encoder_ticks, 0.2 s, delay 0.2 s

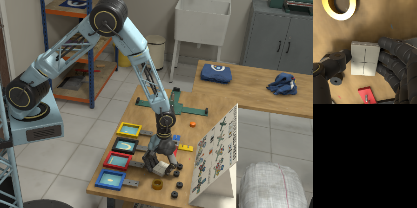R joints 37 39 8 117 -13 24 -144, 554 -291 24, 0 0 -100, -58 82 0, 49, tips 0 -37 175, 30 33 177, 0 35 178, -30 34 178. Torso joints 544. Base. Camera -27 -1409 1117, 37 77 -52, 92 -39 7
2467,2495,2137,3382,1903,2324,406,49,0,-37,175,30,33,177,0,35,178,-30,34,178,544,0,0,2048

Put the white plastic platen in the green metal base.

2469,2470,2146,3386,1906,2344,409,33,0,-18,170,30,24,176,0,22,176,-30,23,176,544,0,0,2048
